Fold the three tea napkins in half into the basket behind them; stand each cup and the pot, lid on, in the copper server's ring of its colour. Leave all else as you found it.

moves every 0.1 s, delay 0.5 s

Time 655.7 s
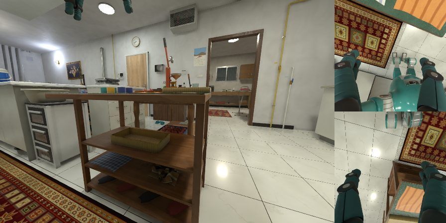C509 R538458289500600499401500511126t500425646i512574647m488574647e608423279 L457445330500600499599500490126t500575645i512426647m488426647e401422296 E506509

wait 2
R500501500 L500501500e499496497
Re501497499 Le498494497
Re502495499 Le498494498
Re502494498 Le497494498
Re502493498 Le497493498
Re502492498 Le496491498
Re502490498 L500501500e496490497
R500501501e503489497 Le496489497
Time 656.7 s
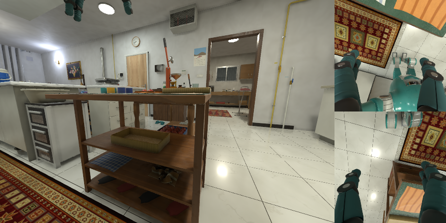C509 R538458289500600499401500511126t500425646i512574647m488574647e609422278 L457446330500600499599500489126t500575645i512426647m488426647e401421295 E506509

Re503488497 Le496488497
Re503487497 Le496486497
Re503487498 Le496486496
Re502487498 Le496486497
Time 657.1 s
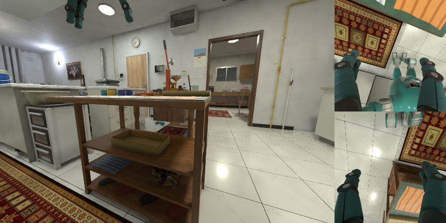C510 R540466289500600499401500510126t500425646i512574647m488574647e611426278 L458453329500600499600500490126t500575645i512426647m488426647e401425292 E506509

Re502487498 Le496486497
Re502487499 Le496486497
Re502487499 Le496485497
Re501486499 Le497485497
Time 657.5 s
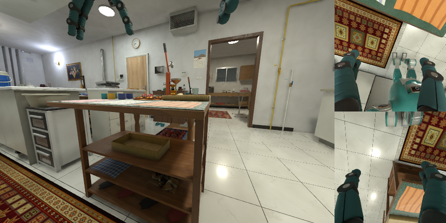C509 R537473285500600499401500512126t500425646i512574647m488574647e609428272 L456460326500600499599500489126t500575645i512426647m488426647e396426289 E506509

R500501500e501486499 Le497486498
Re501486500 Le497485498
Re500485500 L500500500e498483498
Re500485500 Le498483497
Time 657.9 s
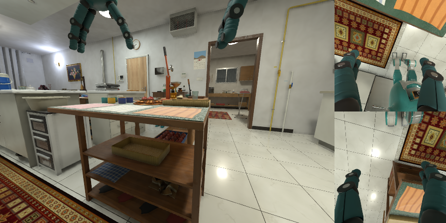C509 R538479289500600499401500512126t500425646i512574647m488574647e611428274 L457466330500600499599500488126t500575645i512426647m488426647e395425292 E506509

R500500500e500485500 Le499483498
Re499484500 L500500499e499483498
Re499485499 Le499483498
Re499488499 Le500486498
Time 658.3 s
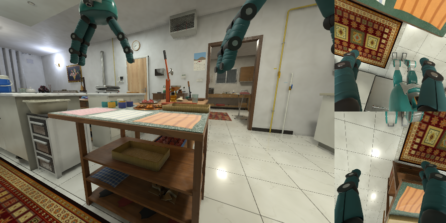C509 R537488289500600499401500512126t500425646i512574647m488574647e611431275 L456476331500600499599500489126t500575645i512426647m488426647e394428292 E506509

Re499490499 Le500488498
R500499500e499491500 L500499500e500489499
Re499492500 Le500490498
R500499500 L500499500
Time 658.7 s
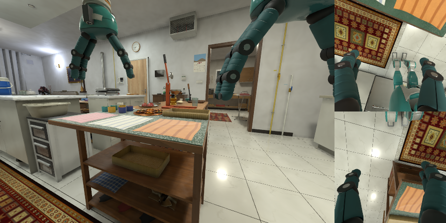C509 R536499288500600499401500512126t500425646i512574647m488574647e609435274 L455486330500600499599500489126t500575645i512426647m488426647e393431290 E506509

Re499496499 Le500496499
L500497500
hold
hold
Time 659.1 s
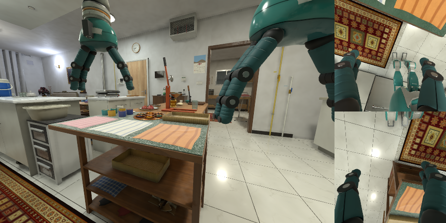C509 R536505285500600499401500512126t500425646i512574647m488574647e609437271 L455492327500600500599500489126t500575645i512426647m488426647e393432286 E506509

L500499500
hold
hold
E496507
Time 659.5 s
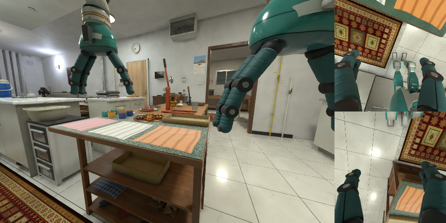C509 R538514285500600499401500511126t500425646i512574647m488574647e610445271 L456501326500600499599500490126t500575645i512426647m488426647e395440285 E506509

E487526
E477546
E475553
E481539
hold
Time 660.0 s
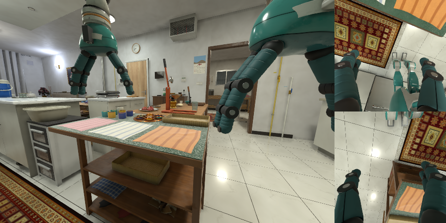C509 R538514285500600499401500511126t500425646i512574647m488574647e610445271 L456501326500600499599500490126t500575645i512426647m488426647e395440285 E506510

hold
hold
hold
hold
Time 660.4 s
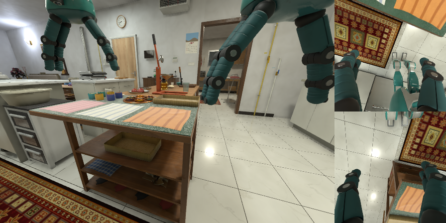C518 R532506288500600499400500504126t500425646i512574647m488574647e605436280 L448493323500600499600500497126t500575645i512426647m488426647e389431277 E501520

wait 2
B503502499
B508506496
B514511494
B520515492
B525518489
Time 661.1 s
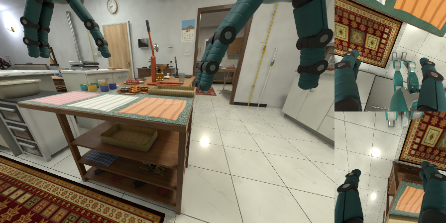C522 R532505290500600499400500500126t500425646i512574647m488574647e605435284 L446492321500600499600500501126t500575645i512426647m488426647e389430274 E500522

B530522486
B534525485
B538528484
B541531482
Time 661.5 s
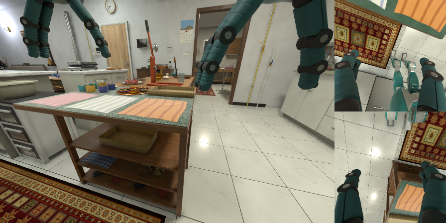C521 R527499293500600499400500504126t500425646i512574647m488574647e600430284 L442487328500600500600500497126t500575645i512426647m488426647e384425283 E500522

B544533480
B547534479
B549536479
B549536478
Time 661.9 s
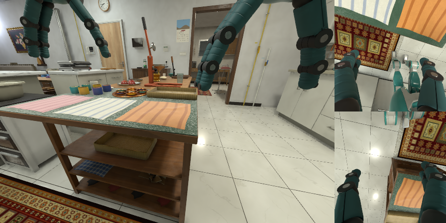C522 R529503295500600499400500502126t500425646i512574647m488574647e603434288 L444490328500600500600500499126t500575645i512426647m488426647e387429282 E500522

B550536478
B549536478
B548535479
B546534480
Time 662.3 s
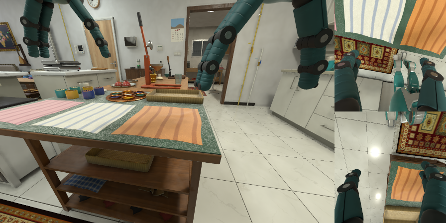C522 R530507293500600499400500501126t500425646i512574647m488574647e604437286 L445494325500600500600500500126t500575645i512426647m488426647e388432278 E500522

B544532481
B541530482
B537528484
B533525485
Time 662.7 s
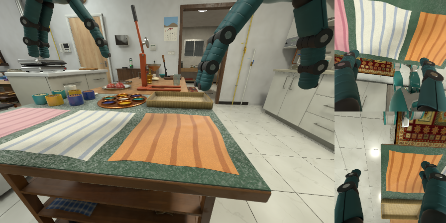C522 R528506293500600499400500502126t500425646i512574647m488574647e601437286 L443494327500600499600500499126t500575645i512426647m488426647e385432280 E500522

B528521487
B523517490
B518513492
B512509494
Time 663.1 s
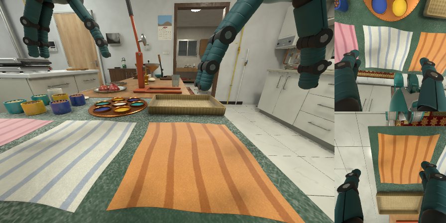C522 R530503295500600499400500502126t500425646i512574647m488574647e604434287 L445491327500600499600500500126t500575645i512426647m488426647e388429280 E500522

B507505497
hold
hold
hold
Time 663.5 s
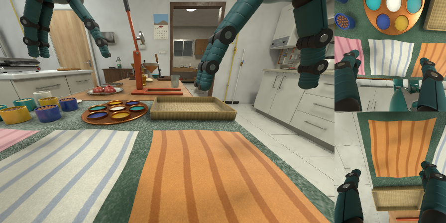C522 R530504293500600499400500501126t500425646i512574647m488574647e604435287 L445491326500600499600500500126t500575645i512426647m488426647e388430278 E500522

hold
hold
R500501500500499500500t500503500i500497500m500497500 L501501499500499500500t500497500i500503500m500503500
R501502500500497500500t500512500i500489500m500489500 L504502498500497500500t500488500i500512500m500512500
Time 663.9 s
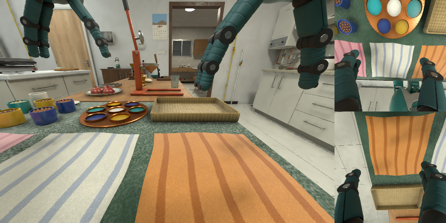C522 R531507294500600499400500500126t500425646i512574647m488574647e605437288 L445494325500600499600500501126t500575645i512426647m488426647e389432278 E500522

R501503499500495500500i500488500m500488500 L507505496500495500500t500488500i500512500m500512500
R501505499500492500500t500510499i500489499m500489499 L509508494500492500500t500490500i500511500m500511500
R502507499500489500500t500507499i500490499m500490499 L513510491500489500500t500493500i500511500m500511500
R503508499500487500500t500506500i500489500m500489500 L517512489500487500500t500494500i500511500m500511500
